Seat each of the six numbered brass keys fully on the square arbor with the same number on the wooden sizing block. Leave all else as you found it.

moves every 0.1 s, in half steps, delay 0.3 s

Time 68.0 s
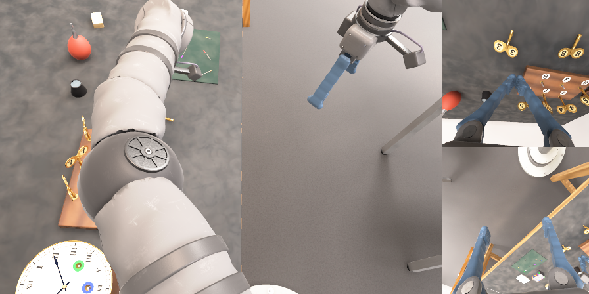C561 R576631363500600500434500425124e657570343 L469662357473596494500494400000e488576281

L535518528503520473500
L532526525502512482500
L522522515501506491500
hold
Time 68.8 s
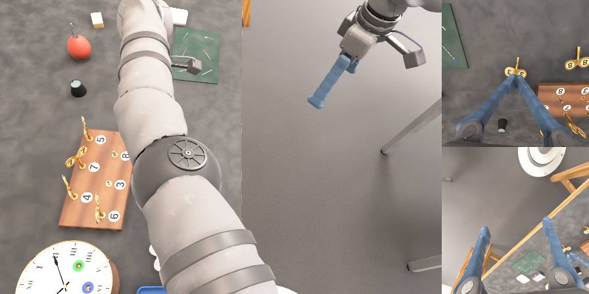C561 R576631363500600500434500425124e657570343 L479667365500600499478500402000e499585286

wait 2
L508510499
L516520497500502500500
L520528495
L518530496
L512530498
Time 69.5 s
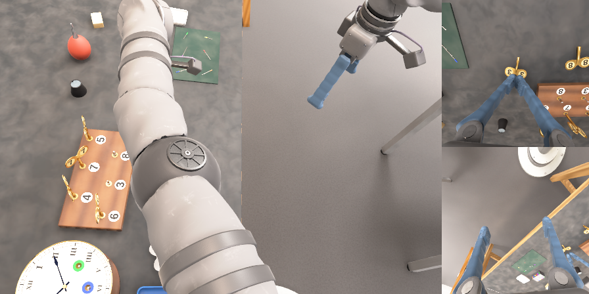C561 R576631363500600500434500425124e657570343 L480667365500600500478500402000e499585286

L509526497502500499500
L517518494
L530508489500498500500
L554506479500496500500
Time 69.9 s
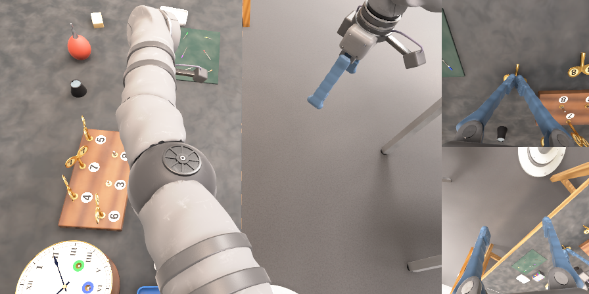C561 R576631363500600500434500425124e657570343 L483673364500600500478500403000e498588285

L569506472500492500500
L577506467499492498500
L582506467499490498500
L584506468497490499500
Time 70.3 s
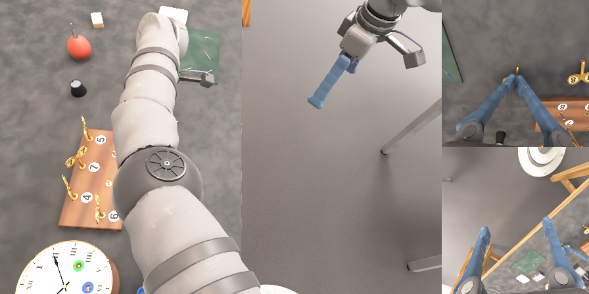C561 R576631363500600500434500425124e657570343 L488674363499600500479500402000e493586282

L584506467497490499500e489502493
L584506467497490499500
L584506467499490498500
L584506468499490498500
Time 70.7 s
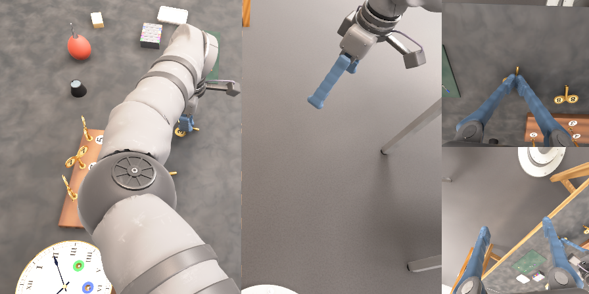C561 R576631363500600500434500425124e657570343 L503674357499600501485501401000e486583279

L584506468499490498500
L582506469497492499500
L579506470497492499500
L568506476
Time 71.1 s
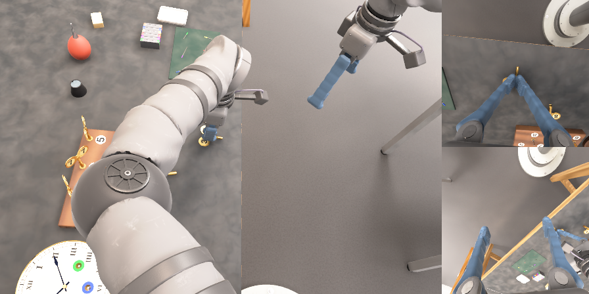C561 R576631363500600500434500425124e657570343 L518674351499600501492501400000e486583279

L553506482499496498500
L531500487
L516494492499498496514
L510492499499500485500
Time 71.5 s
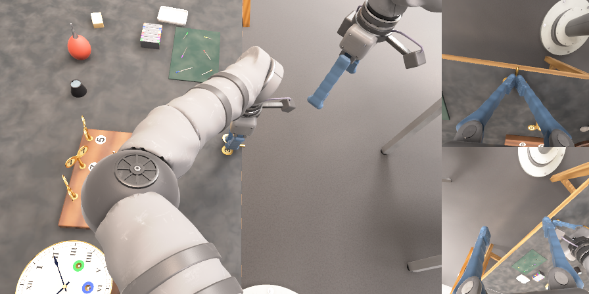C561 R576631363500600500434500425124e657570343 L531674347499600500496500400000e488583280

L511490500499500473500
L511494500498500463500
L513494500498500458500
L511496500498500458500
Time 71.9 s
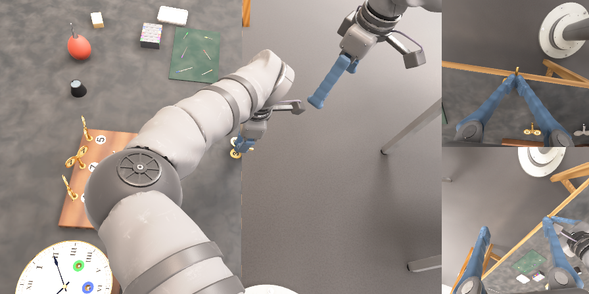C561 R576631363500600500434500425124e657570343 L534673346503600500497500400000e488583280

L511496500500500458500
L511498500500500458500
L511498500499500456500
L511500500497500456500
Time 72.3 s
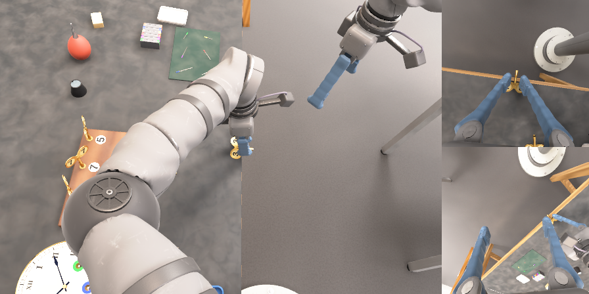C561 R576631363500600500434500425124e657570343 L537672346529596499497500400020e481591273

L509500501498500458500
L508498499498498458500
L508498499499498462500
L506500500501500472500
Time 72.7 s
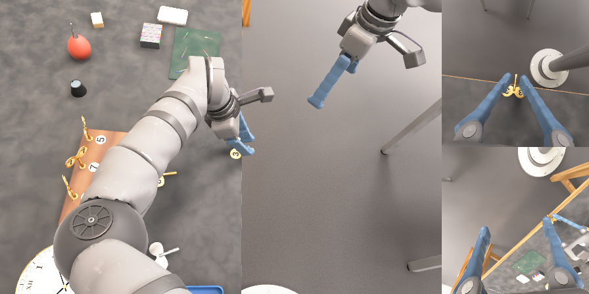C561 R576631363500600500434500425124e657570343 L539672346551586498496500400020e479597270

L504500501502500487500
hold
hold
hold
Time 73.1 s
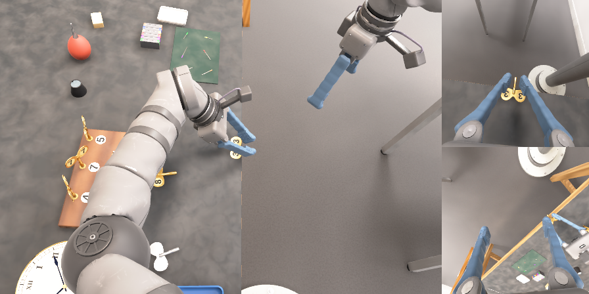C561 R576631363500600500434500425124e657570343 L540671346569572498497500400020e480604267

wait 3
L501506497498500501500
L501514497498502501500
L503516497
L502514499
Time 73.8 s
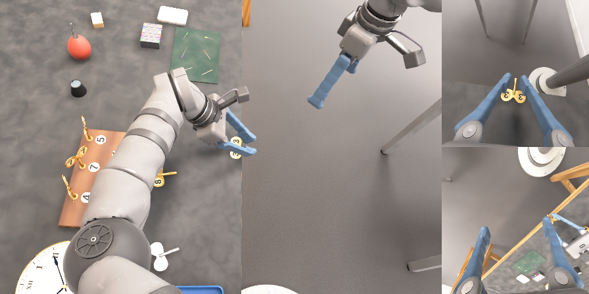C561 R576631363500600500434500425124e657570343 L540671346571571498497501400020e480604267

hold
hold
hold
L500500500500500500480
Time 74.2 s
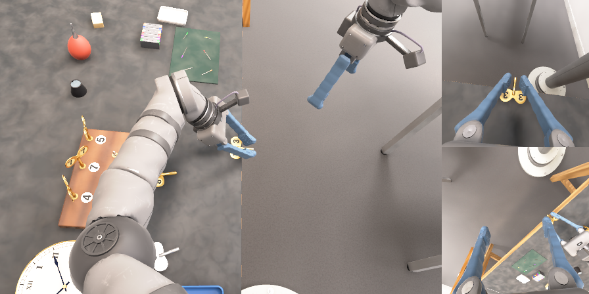C561 R576631363500600500434500425124e657570343 L540674345571571497496500400020e481605268

hold
hold
hold
hold
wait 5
